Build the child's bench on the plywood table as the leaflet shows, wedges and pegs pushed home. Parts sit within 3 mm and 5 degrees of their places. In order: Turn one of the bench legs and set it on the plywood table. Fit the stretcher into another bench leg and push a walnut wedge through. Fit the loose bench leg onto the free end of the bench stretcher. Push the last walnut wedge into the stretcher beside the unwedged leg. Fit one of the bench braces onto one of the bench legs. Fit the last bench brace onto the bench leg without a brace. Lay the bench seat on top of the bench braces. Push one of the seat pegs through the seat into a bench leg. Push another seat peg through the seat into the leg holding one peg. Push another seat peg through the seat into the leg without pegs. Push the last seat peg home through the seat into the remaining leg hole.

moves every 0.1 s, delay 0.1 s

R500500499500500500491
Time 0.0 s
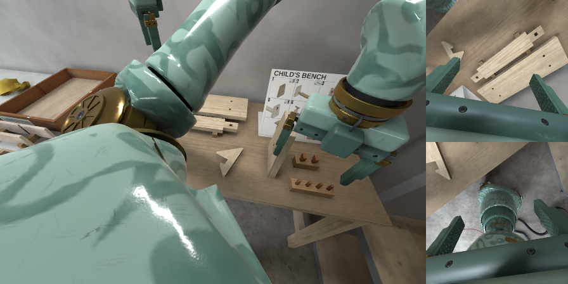C549 R546566290499600500586500448110e580511226 L459543371500600500455500589110e518503335 E563550

R504498497 L496502496499499500500
R511496494500502500491 L491505490497498500500
R523495489500503500500 L483510481495496500500
R536496483500505500491 L475515472493493501500
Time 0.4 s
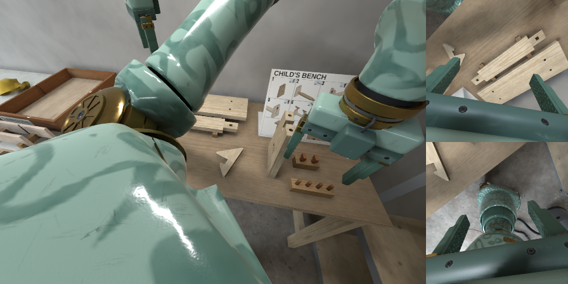C549 R551565288499600500584501446092e583510222 L455546367500600496452503588110e517503337 E563550

R544499479500506500500 L469518465491492501500
R549502477500506500495 L467519461489491501500
R549506477500506499500 L467517458488491501500
R549508477500506499500 L467514457488490501500
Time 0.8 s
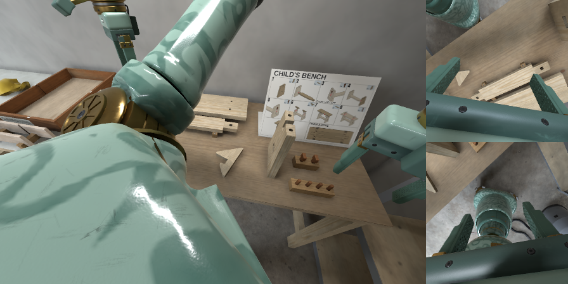C549 R572566278500600501579501439078e592511208 L441554351500598481441516579110e509506344 E563550

R548511477499506500500 L467511455489490501500
R549514477499507500500 L468508453489490500500
R545518479500507499500 L470505453488490500500
R541522481500506499500 L471501452488490500500
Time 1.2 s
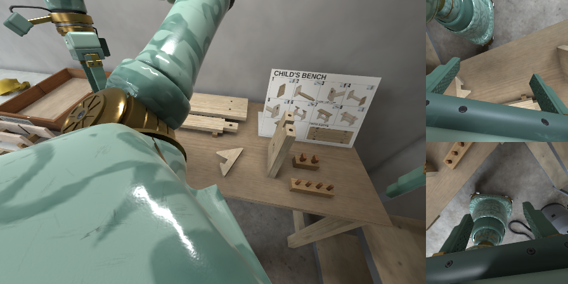C549 R593572269499600500573500431078e598515196 L427558331505594465429528565110e496508352 E563550

R531521485500505499500 L472497451489490500500
R519516491500503499500e505512491 L474493451489490500500
R510511495e504511496 L476488450489490499500
R503504498500501500500e501504499 L479484450490490499500e457504505
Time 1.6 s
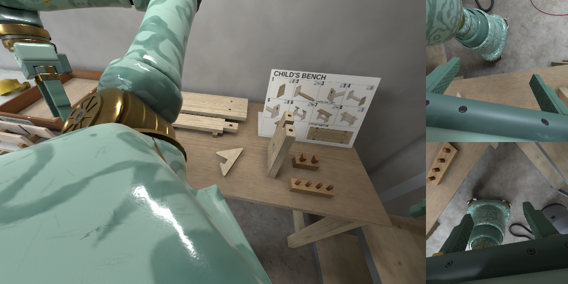C549 R603580264500600500569500428078e601520192 L416555310513587452421538548110e478510357 E563550

L482480451490490499500e456503502
L484475452490489499500e455504500
L489471454491489499500
L494466457491490500500
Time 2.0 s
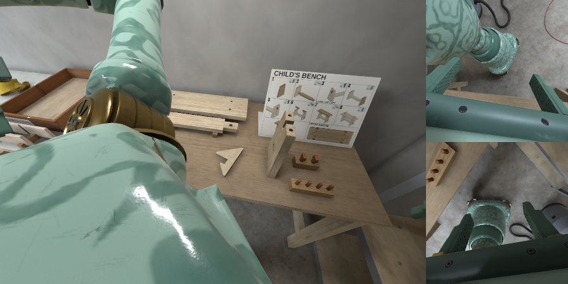C549 R603580264500600500569500427078e601520192 L410545289523580445415544529110e458512356 E563550

L501461462490491501500
L508456469490491501500
L514453476490491502500e485497494
L519452482490492503500e496490495
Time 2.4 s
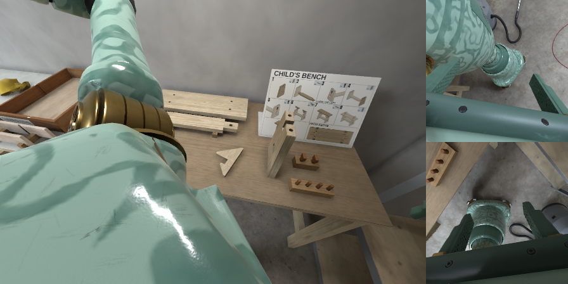C549 R603580264500600500569500427078e601520192 L413527275530573438412545511110e447514354 E563550

L526452486491492504500e503487496
L531455488492492504500e506487497
L535459488493492504500
L539463488493491505500
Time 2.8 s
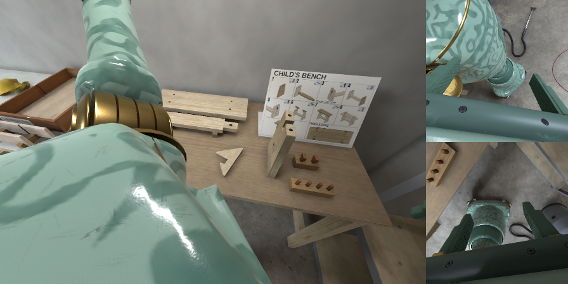C549 R603580264500600500569500427078e601520192 L426508270533568434409540495110e449508352 E563550

L543466490494490505500
L546468493494489505500
L548470497495488505500
L549473501496486504500
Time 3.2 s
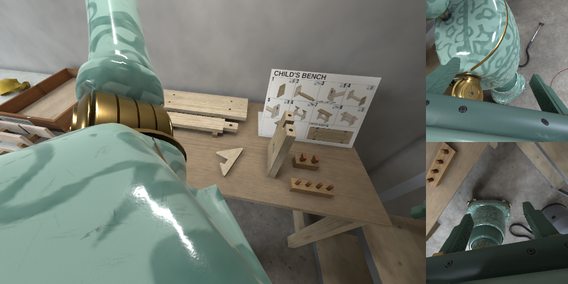C549 R603580264500600500569500427078e601520192 L446494267538565435408532477110e455502351 E563550

L551478506496485503500e508497500
L552483511498484503500e506500501
L553489517499483504500
L551494521500484504500
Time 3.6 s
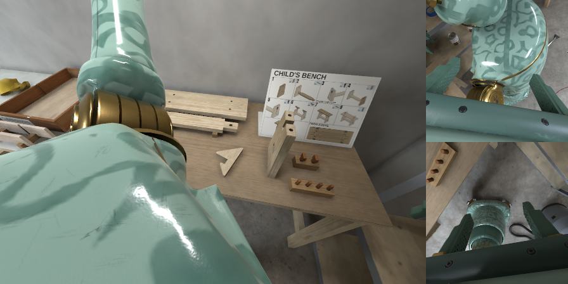C549 R603580264500600500569500427078e601520192 L468487271549566443414525456110e459501352 E563550

L549500526501486504500
L547505529501489504500
L545509531500491503500
L544513531500492503500e494523509
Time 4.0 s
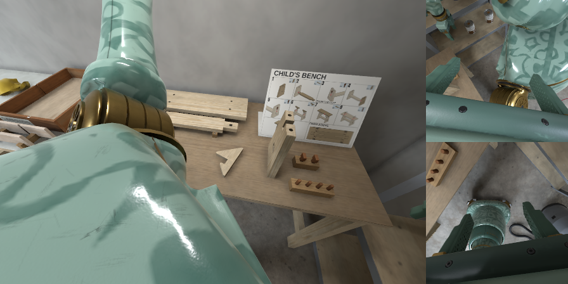C549 R603580264500600500569500427078e601520192 L488489283554569451421521442110e460508355 E563550

L544515531499493504500
L542516529499494504500
L542519529499495504500
L542521528499496504500
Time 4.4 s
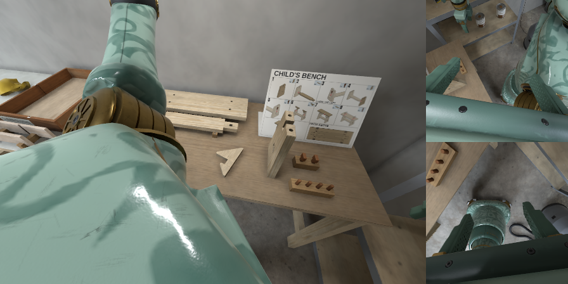C549 R603580264500600500569500427078e601520192 L507497296553571454425515436110e459517358 E563550

L541523527499497503500
L539525526499498503500
L538528525499498503500
L537531525499498503500
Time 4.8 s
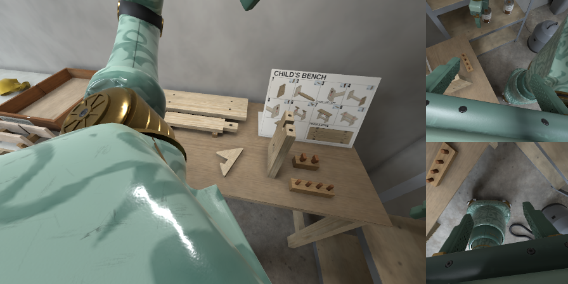C549 R603580264500600500569500427078e601520192 L525508307551573454426510434110e459524360 E563550

L536533526499498503500
L534533526499498503500
L533535526499498503500
L530536526499498502500
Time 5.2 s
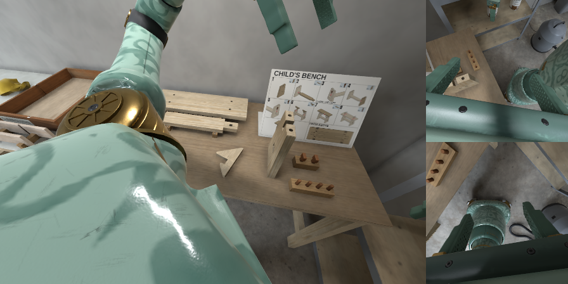C549 R603580264500600500569500427078e601520192 L540523319548574454427505432110e460530360 E563550

L528538528499498502500e500508501
L526539529499497502500
L525539529500497502500
L525539530501497502500
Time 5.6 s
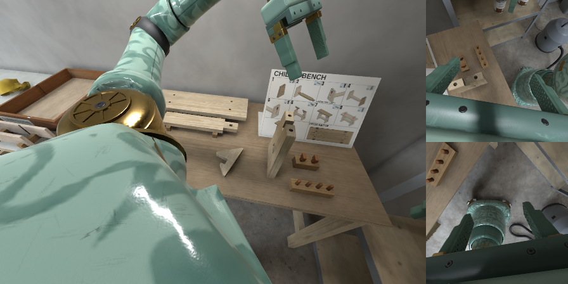C549 R603581264500600500569500427078e601520192 L551540331547575454429502430110e462534361 E563550

L525537529501497503500
L524535528502497503500
L520530524502498503500
L514521517502498502500
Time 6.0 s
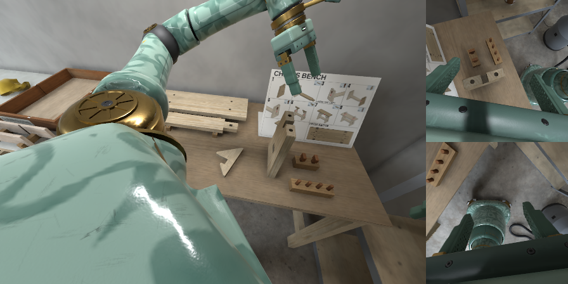C549 R603581264500600500569500427078e601520192 L561555343545578457431500428110e468537362 E563550

L508511509
L502504503501499501500
L500500500
hold
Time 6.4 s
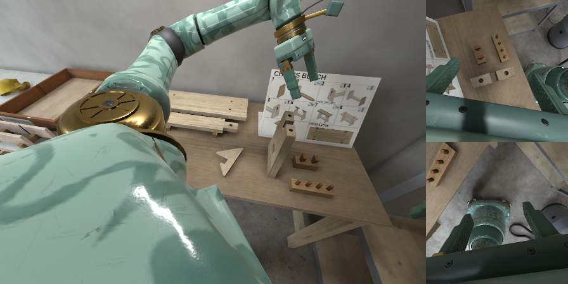C549 R603581264500600500569500427078e601520192 L563558345545579458432500427110e470538362 E563550

hold
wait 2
R499499500 L499498499
hold
hold
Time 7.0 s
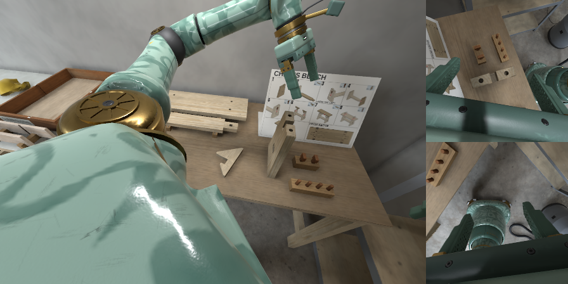C549 R603580264500600500569500427078e601520192 L563558345545579458432500427110e470538362 E563550

hold
B501501504
B503503515
B506506529
B509509542
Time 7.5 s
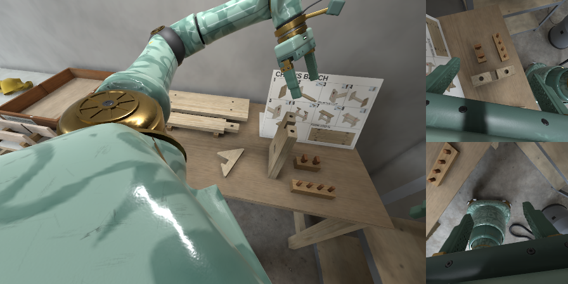C549 R603580264500600500569500427078e602520195 L563557345545579459432500427110e468538363 E563550

B511512553
B513514563
B514515569
B514516573
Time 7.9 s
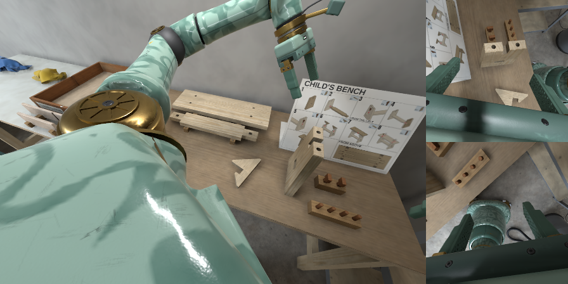C549 R603580264500600500569500427078e602520197 L563557345545579458432500427110e466538363 E563550

B514516571
B514516569
B513514563
B511512555
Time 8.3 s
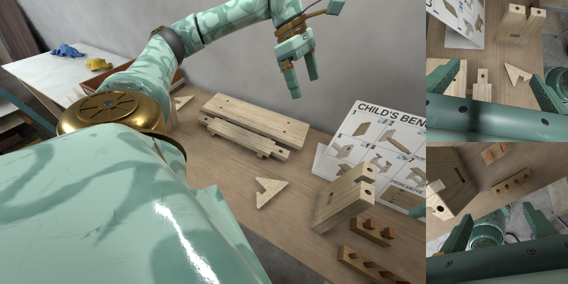C549 R603580264500600500569500427078e602520195 L563558345545579458432500426110e467538362 E563550

B509510544
R499499498 B506507530
B503503516
hold
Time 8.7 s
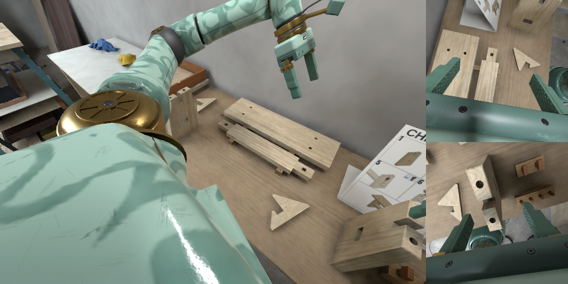C550 R603580264500600500569500427078e601520192 L563558345545579458432500427110e469538361 E563550

hold
hold
hold
hold
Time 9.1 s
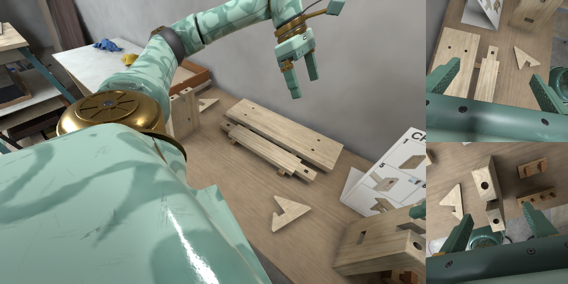C549 R603580264500600500569500427078e601520192 L563558345545579458432500427110e470538362 E563550

hold
hold
E493500
E472501
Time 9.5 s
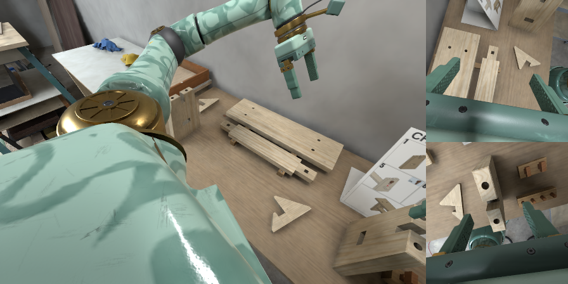C549 R602580265500600500569500428078e601520192 L563557345545579459433500426110e469538361 E563550

E440502
E407504
E379505
E361505
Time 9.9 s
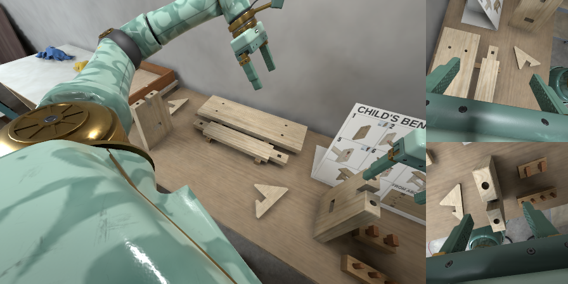C550 R585580297500600500589500455078e608520228 L521557360556579476461500408110e427538344 E543550

E357505
E366505
E387504
E418503
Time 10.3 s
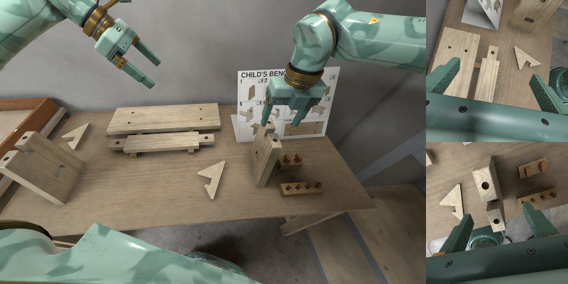C551 R534580333500600500599500512078e591519289 L445557349560579511519500402110e376537284 E509552

hold
hold
hold
hold
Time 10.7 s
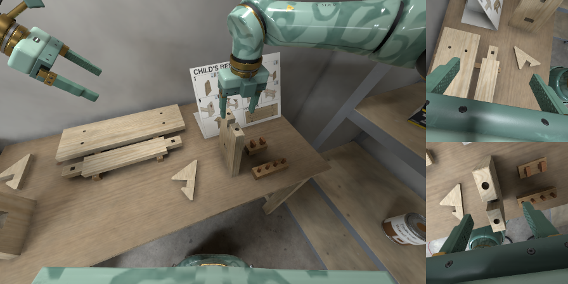C552 R517580337500600500596500528078e581519303 L427557339558579521534500406110e370537264 E500552

hold
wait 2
R499507499500500500485
R498515500500499500477
R496527500
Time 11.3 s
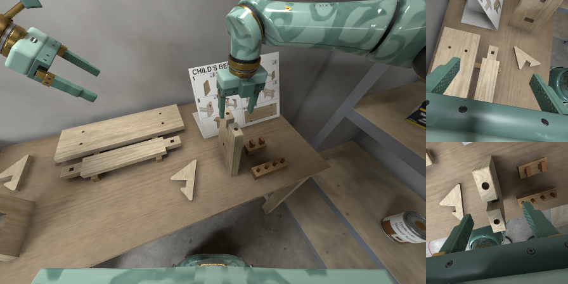C552 R516582337500600500596500528058e580521304 L427557339557579521535500406110e369537264 E500552

R495535500500498500500
R496536500
R497533500
R498528499
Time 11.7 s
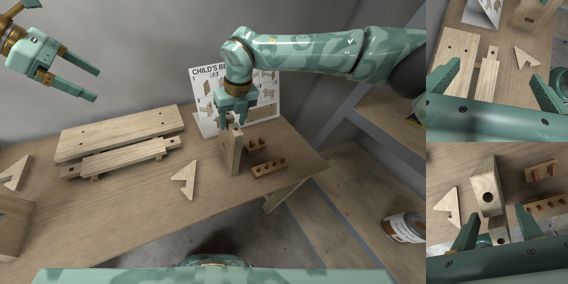C552 R514596337500600500595500530055e578530305 L427557339557579521535500406110e370537263 E500552

R500522500
R500515500
R500509499
R500504499
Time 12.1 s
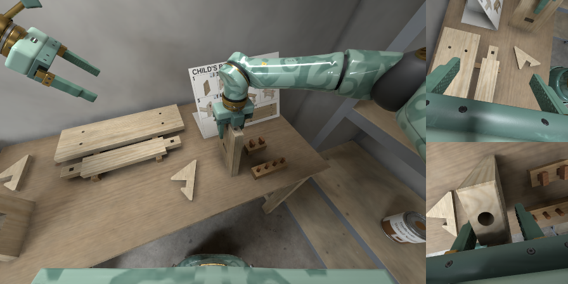C552 R514605337500600500595500531055e577534306 L427557339557579521535500406110e369537263 E500552

hold
hold
R500499500501499500460
R500499500501499500460
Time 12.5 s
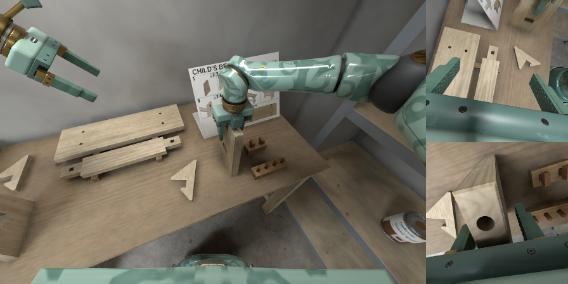C552 R514606337500600500595500531049e577534306 L427557339557579521535500406110e369537264 E500552

R501499500500500500466
hold
hold
hold
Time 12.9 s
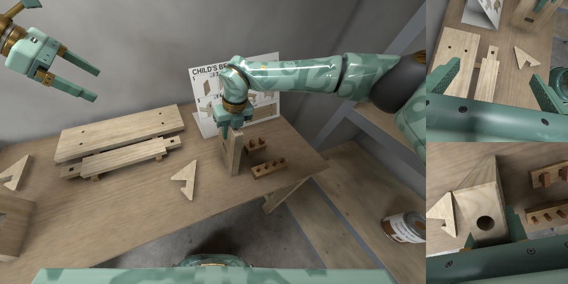C552 R514606337500600500595500531028e578534306 L427557339557579521535500406110e369537264 E500552

R500495499
R500489499500501500500
R499482497500504500500
R500480493500507500500
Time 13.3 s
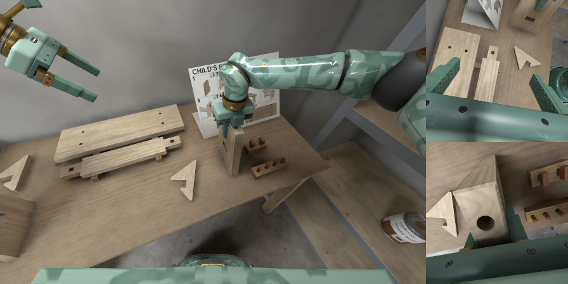C552 R514602337500600500596500529028e578532306 L427557339557579521535500406110e369537263 E500552

R500481489500511500500
R499485486500515500500
R499490484500517500500
R499492483500518500500
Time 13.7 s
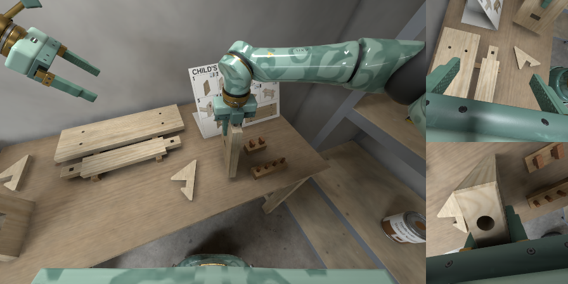C552 R514597332500600500600500508028e580529305 L427557339558579521535500406110e370537263 E500552

R499493482500518500500e505503499
R499493481500518500500
R499494481500519500500
R499495482500518500500
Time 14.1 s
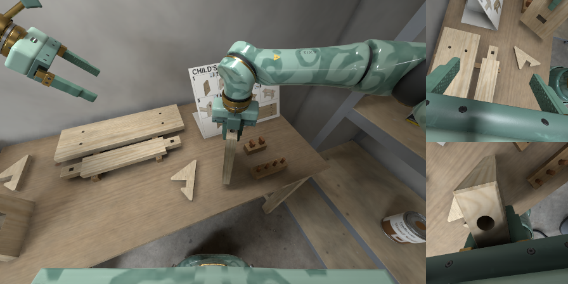C552 R513594324500600501598500479028e583530304 L427557339558579521535500406110e369537263 E500552

R499496482500518500500
R499496481500518500500
R499497481500518500500
R499498482500518500500
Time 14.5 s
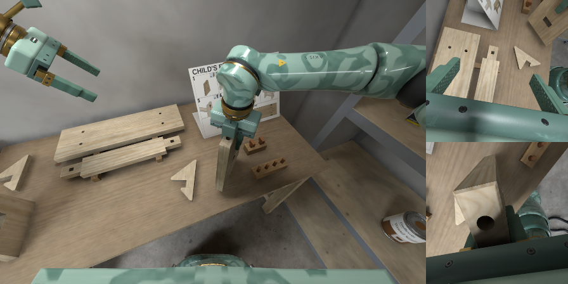C552 R513593316501600501588500453028e584531304 L427557339558579521535500406110e369537263 E500552

R499500482500518500500
R499502482500518500500
R499504484500517500500
R500506487500516500500
